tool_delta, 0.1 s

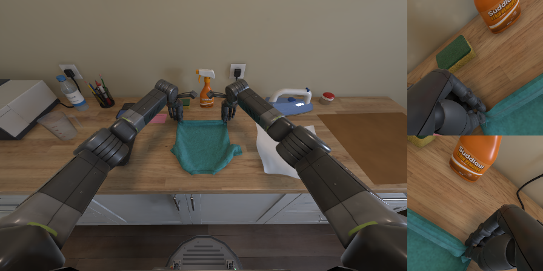R 108 528 590, -2 99 -16, -1 16 99, 0, tips 16 41 124, 22 53 126, 3 48 125, -12 47 122, -28 49 109. L -122 528 590, 2 99 -15, -1 -15 -99, 0, tips 16 -39 124, 22 -52 126, 3 -46 125, -12 -47 122, -28 -49 109. Base. Head 0 48. Camera 1479, 0 74 67, 100 0 0

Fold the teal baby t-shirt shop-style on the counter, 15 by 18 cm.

R499517511499498501500t507549465i496467481m503487492r500500500l500501500 L500484511500498500500t508450466i495531483m503513492r500500500l500499500 B500500500 E499499
